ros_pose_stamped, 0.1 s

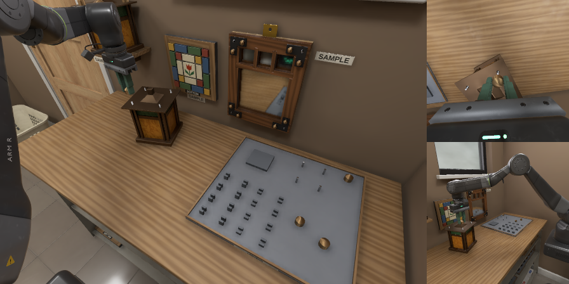R 637 372 236, 0 0 -100, 9 100 0, 24. Base. Camera 187 -252 596, 64 40 -66, 51 -86 -3
pose: {position: {x: 0.6367, y: 0.3720, z: 0.2358}, orientation: {x: 0.044, y: 0.999, z: -0.001, w: 0.001}}
gripper: {position: 0.0243}
base: {forward: 0.0000, left: 0.0000, turn_left: 0.000}

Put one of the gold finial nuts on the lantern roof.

pose: {position: {x: 0.6361, y: 0.3715, z: 0.2298}, orientation: {x: 0.044, y: 0.999, z: -0.001, w: 0.001}}
gripper: {position: 0.0000}
base: {forward: 0.0000, left: 0.0001, turn_left: 0.000}
